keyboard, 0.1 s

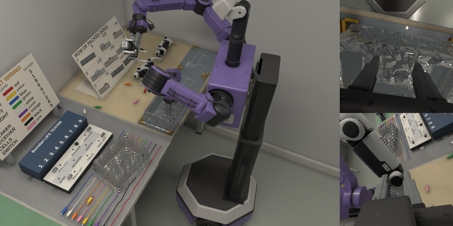R -161 1055 1422, -17 58 -80, -81 39 44, 27. L 28 1352 1296, 0 100 0, -43 0 -90, 60. Base. Camera 1411, 1 74 68, 100 -2 0

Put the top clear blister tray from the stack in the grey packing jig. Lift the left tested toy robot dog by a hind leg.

R> x10 L> r8
